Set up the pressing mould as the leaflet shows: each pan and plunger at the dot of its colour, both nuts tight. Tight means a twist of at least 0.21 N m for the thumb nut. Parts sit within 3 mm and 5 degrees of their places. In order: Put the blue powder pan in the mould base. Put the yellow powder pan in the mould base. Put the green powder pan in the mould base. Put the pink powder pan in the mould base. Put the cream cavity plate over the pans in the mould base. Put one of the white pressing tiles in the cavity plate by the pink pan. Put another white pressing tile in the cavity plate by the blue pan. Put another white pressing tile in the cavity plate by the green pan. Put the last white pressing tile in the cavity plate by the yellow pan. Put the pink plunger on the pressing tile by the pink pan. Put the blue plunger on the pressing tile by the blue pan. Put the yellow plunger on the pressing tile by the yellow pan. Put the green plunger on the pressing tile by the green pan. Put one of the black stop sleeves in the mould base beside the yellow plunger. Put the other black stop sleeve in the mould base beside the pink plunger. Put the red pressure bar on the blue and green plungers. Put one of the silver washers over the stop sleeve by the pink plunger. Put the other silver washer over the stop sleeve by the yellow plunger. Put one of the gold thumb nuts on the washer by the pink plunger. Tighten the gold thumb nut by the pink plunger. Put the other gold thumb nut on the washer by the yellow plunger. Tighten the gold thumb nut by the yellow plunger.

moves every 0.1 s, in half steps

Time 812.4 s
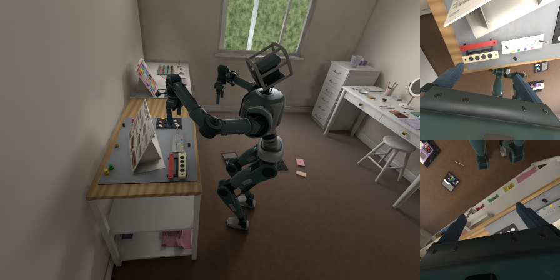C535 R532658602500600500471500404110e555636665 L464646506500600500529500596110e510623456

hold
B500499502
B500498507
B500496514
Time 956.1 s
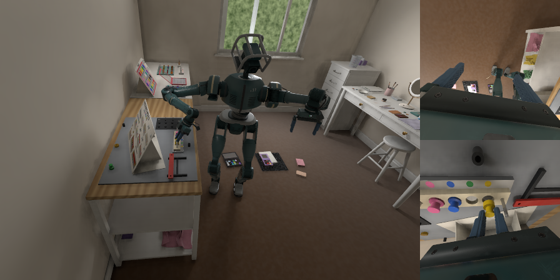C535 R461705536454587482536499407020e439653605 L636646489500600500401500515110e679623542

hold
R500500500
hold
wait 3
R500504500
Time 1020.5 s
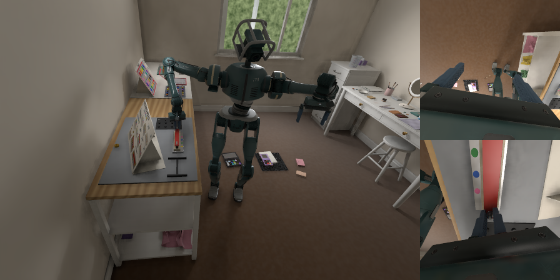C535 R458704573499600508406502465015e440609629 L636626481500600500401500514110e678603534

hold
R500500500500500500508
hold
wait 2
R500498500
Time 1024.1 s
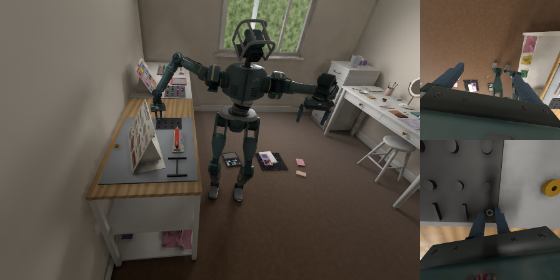C535 R415719624500600500406500465023e454606654 L636626481500600500401500514110e678603534

hold
R500500500
R500500500500500500490
hold
R500500500
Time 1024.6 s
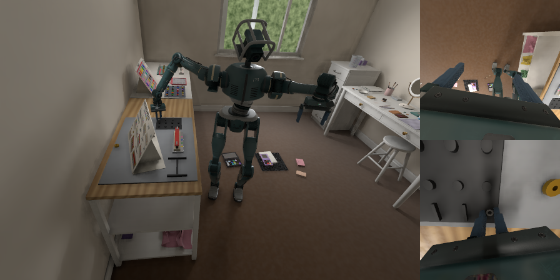C535 R415719624500600500406500465015e454606654 L636626481500600500401500514110e678603534

hold
hold
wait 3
R502484500
R502462498
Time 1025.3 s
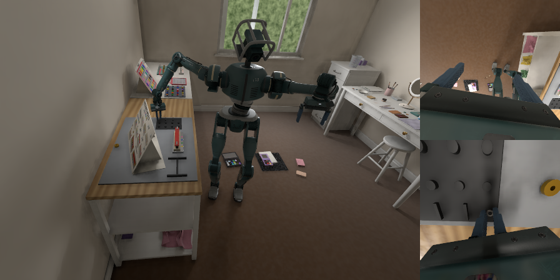C535 R415716624500600500406500465015e454606654 L636626481500600500401500514110e678603534

R507438487500502500500
R513424473
R523430452500504500500
R535446430500506498500e505472493
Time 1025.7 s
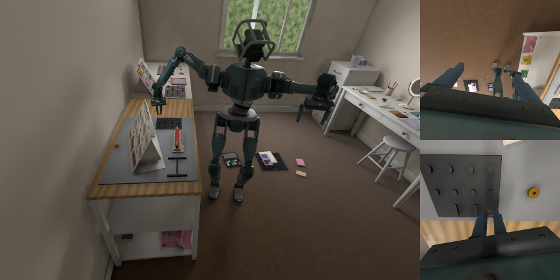C535 R419701616500600500406500467015e459597656 L636626481500600500401500514110e678603534

R542466416500506498500e492486485
R544484411500508500500e479496472
R545496407500508500500e470504465
R545500407500506500500
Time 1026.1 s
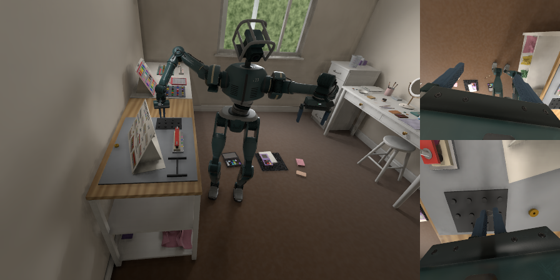C535 R429698596500600500404500472015e455595650 L636626481500600500401500514110e678603534

R546502409500506500500
R547502407498508500500
R546500409498508500500
R545500407500508498500
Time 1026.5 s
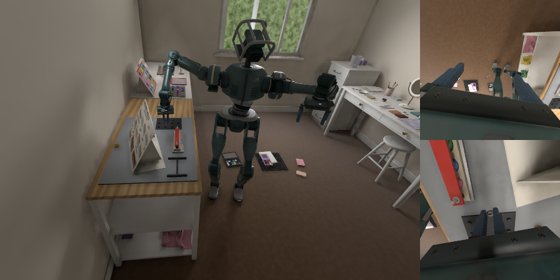C535 R439698576500600500403500478015e447600640 L636626481500600500401500514110e678603534

R545500407500508498500
R545500407498506500500
R547500407498506500500
R545502407500508500500
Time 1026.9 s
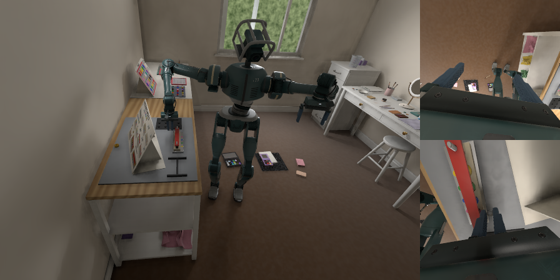C535 R449698555501600499401501483015e439611626 L636626481500600500401500514110e678603534

R544502409500508500500
R546500409500506500500
R544500409498506500500
R540502416498506500500
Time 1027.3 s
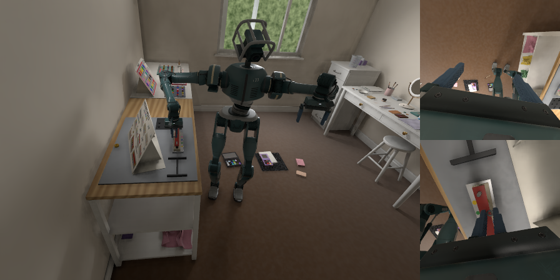C535 R459698535501600499401501488015e436625608 L636626481500600500401500514110e678603534

R532504439500504500500e506532435
R520504460500504500500
R508504481
hold
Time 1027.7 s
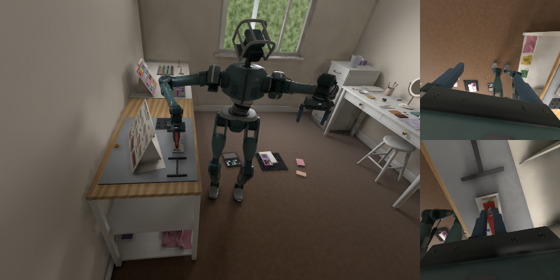C535 R463699527501600500400501491015e437630597 L636626481500600500401500514110e678603534

hold
hold
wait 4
R500500498498500500500
R500502498496500500500
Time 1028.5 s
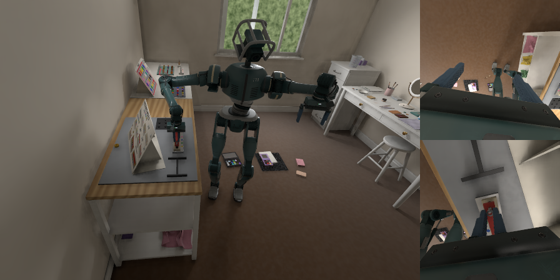C535 R463699527501600498400501490015e437630598 L636626481500600500401500514110e678603534

R500502498496500500500
R500502500
R500504502
R500506502
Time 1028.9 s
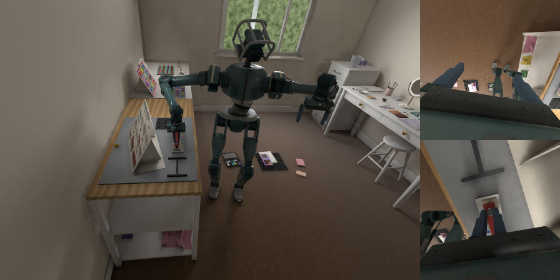C535 R463700527501600497400501490015e437630598 L636626481500600500401500514110e678603534

R500506502
R500506502
R500506500
R500506500
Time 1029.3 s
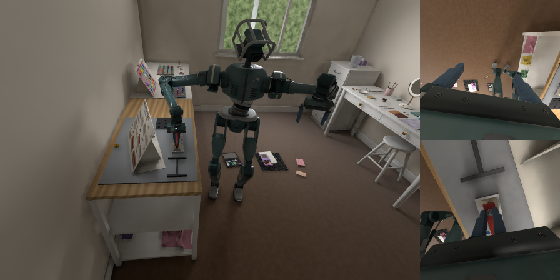C535 R463701527501600497400500490015e437630599 L636626481500600500401500514110e678603534

R500508500
R500510500
R500510500
R500510500
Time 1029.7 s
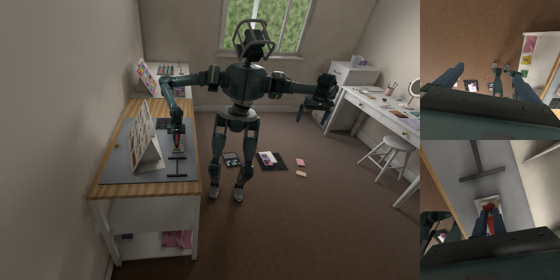C535 R463703528501600497400500490015e437631598 L636626481500600500401500514110e678603534

R500510500
R500508500
hold
hold
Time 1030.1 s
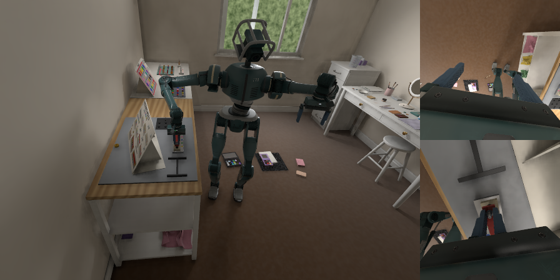C535 R463704528501600497400501490015e437631598 L636626481500600500401500514110e678603534

hold
R500500500500498500508
hold
hold
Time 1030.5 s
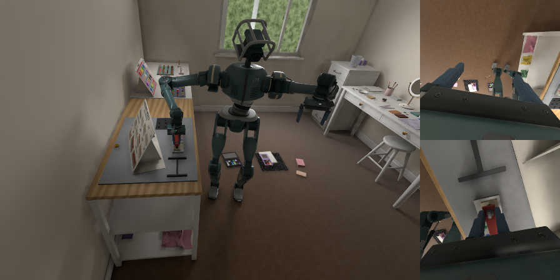C535 R463704528501600497401501489023e437631598 L636626481500600500401500514110e678603534

hold
R500490500
R500474502
R492462517498502500500
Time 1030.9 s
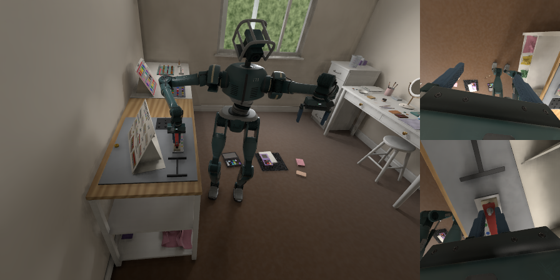C535 R463701528501600497401501490023e437630599 L636626481500600500401500514110e678603534

R478456542
R468462567498500500520
R462480582498500498500
R458494588498500498500
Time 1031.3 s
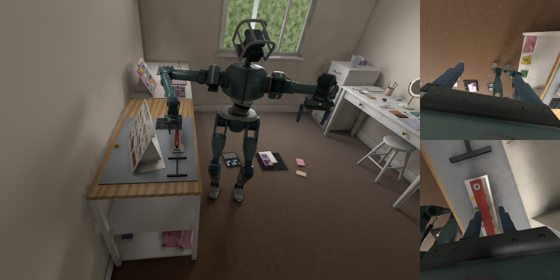C535 R455694544501600495400500490042e436620614 L636626481500600500401500514110e678603534

R456498591496500500500
R456500591e526442584
R456500591498500498500e532448583
R456500589498500498500
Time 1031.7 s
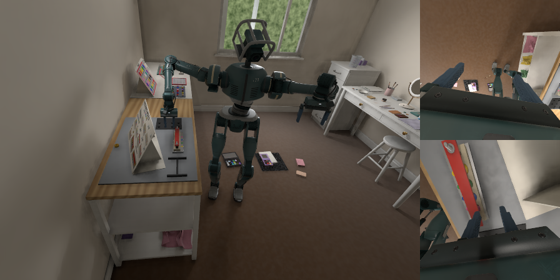C535 R445694564501600492400500490043e442607633 L636626481500600500401499514110e678603534

R456500591498500500500
R456500591498500500500
R456498591496500498500
R454500589
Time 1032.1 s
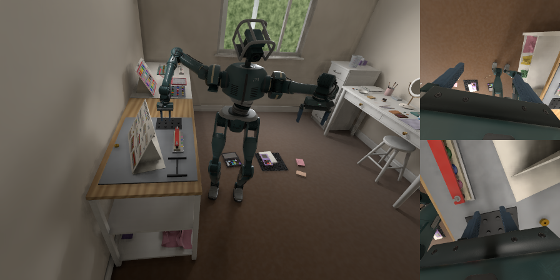C535 R436694584502599489400501490043e452597647 L636626481500600500401500514110e678603534

R454500587498500500500e543488552
R448500583496498500500
R439500578
R428500571498500500500
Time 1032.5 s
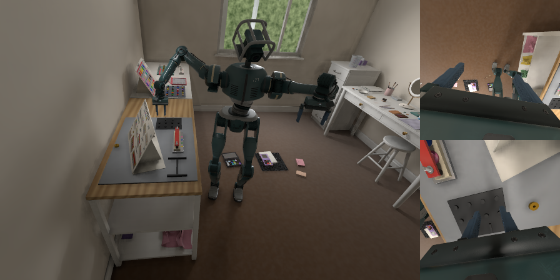C535 R425694600501599487401500490043e460596657 L636626481500600500401499514110e678603534

R419500558498500500500
R412500545498500498500
R407500531498500500500e475544490
R405506513498500500500
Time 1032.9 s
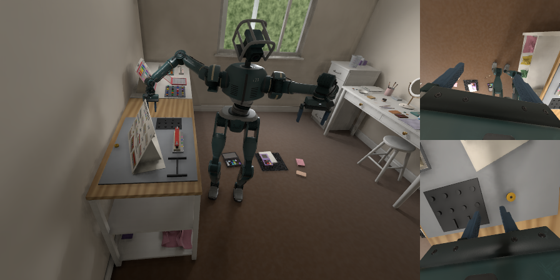C535 R403694611502599484400500490043e458603658 L636626481500600500401499514110e678603534

R407514493498500500500
R424536483498500500500
R452566484
R477572492
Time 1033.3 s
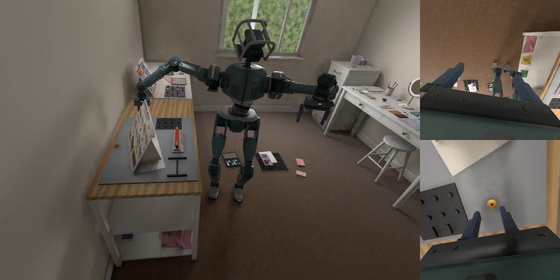C535 R389705608503598482401501490043e448613647 L636626481500600500401500514110e678603534

R489556495
R498532498
R500512500500500502500
hold
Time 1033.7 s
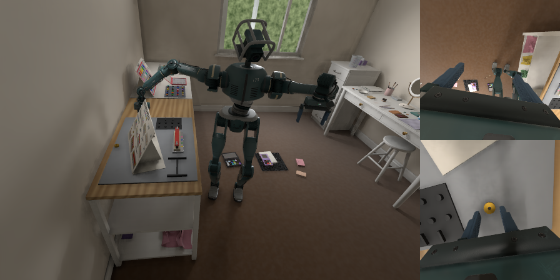C535 R388710608502598483401500490043e446616644 L636626481500600500401500514110e678603534

hold
hold
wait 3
R502514498
R504526496
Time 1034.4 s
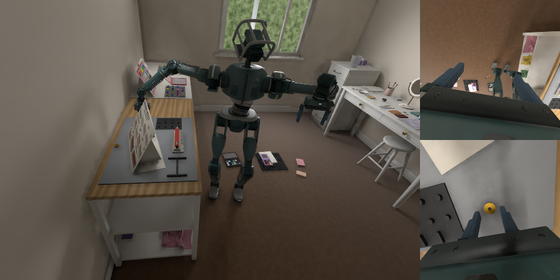C535 R389712608502598483400500490043e445617643 L636626481500600500401500514110e678603534

R501526494
R500524496
R500522496
R502518498
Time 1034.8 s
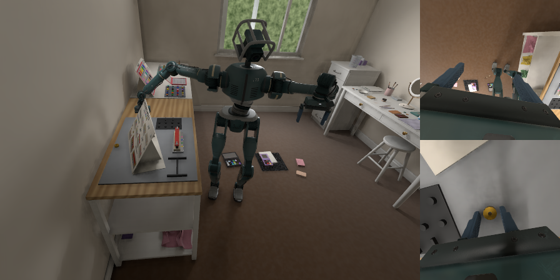C535 R389718607502598483400500490043e444619641 L636626481500600500401500514110e678603534

R500510498
hold
hold
R500500500500500500481
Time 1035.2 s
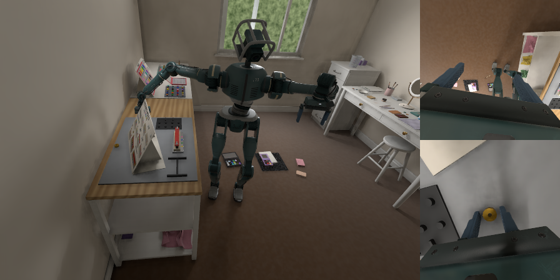C535 R389718607502598483400500490042e444619640 L636626481500600500401500514110e678603534

hold
hold
hold
hold
R500500500500500500493
hold
R500500500500500500504
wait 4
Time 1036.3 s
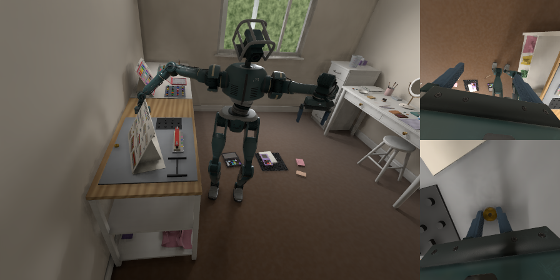C535 R389718607502598483400500490029e444619640 L636626481500600500401500514110e678603534

R502482500
R502460500
R504434504e519474534
R513416505e526468544
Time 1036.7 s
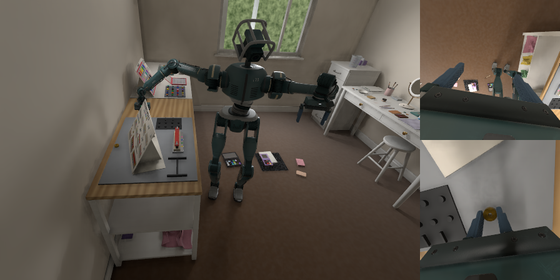C535 R390708607501598483400500490029e446616644 L636626481500600500401500514110e678603534

R531414513
R554428519
R577458509
R593488489
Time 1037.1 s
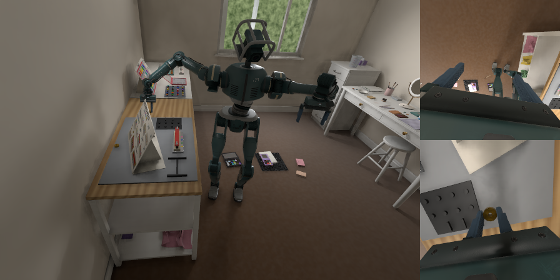C535 R403695609501599483400499490029e455605655 L636626481500600500401500514110e678603534

R595500467e528468521
R594502451e517474508
R589500441
R586500437
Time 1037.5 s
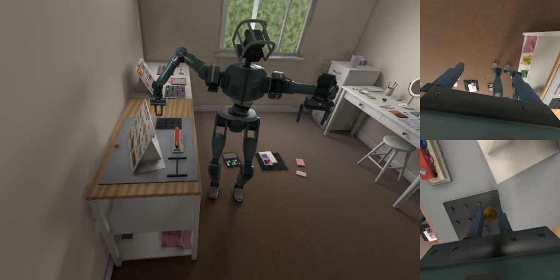C535 R423695598501599483400500490029e459598657 L636626481500600500401500514110e678603534

R584500438
R584500438e486488479
R584500438498500498500e482498478
R584500438e477502470
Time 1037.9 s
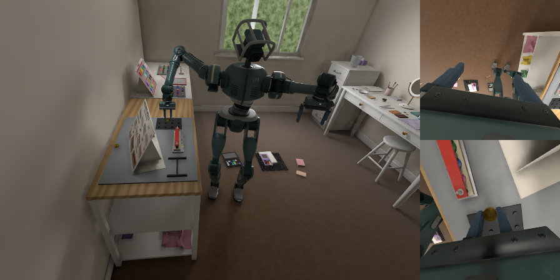C535 R442695584502598483401500490029e456594652 L636626481500600500401500514110e678603534

R583502440e473512466
R577504444e468522465
R556508458
R534512475
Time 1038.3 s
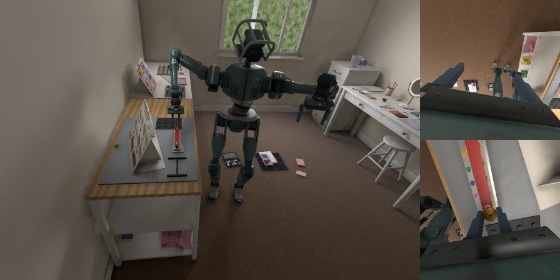C535 R457697573502598482401501490029e450598645 L636626481500600500401500514110e678603534

R515508489
hold
hold
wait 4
R500502500
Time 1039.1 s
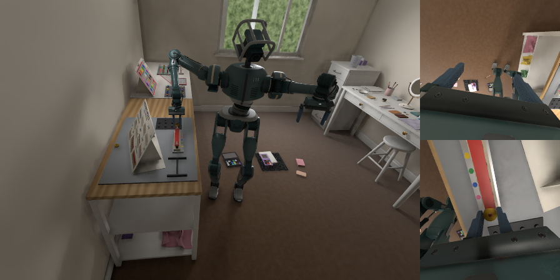C535 R458697573502598482400501490029e448599643 L636626481500600500401500514110e678603534

R500506502
R500510502
R498510500
R500510500
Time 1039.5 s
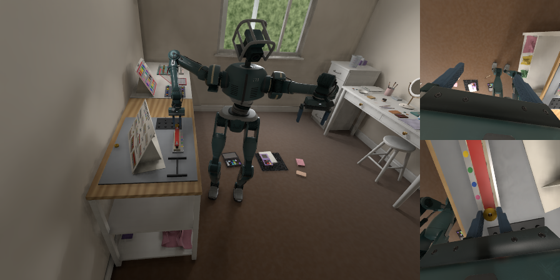C535 R458699573503598482400501490029e448600642 L636626481500600500401500514110e678603534

R500510500
R500510500
R500508500
R500506500
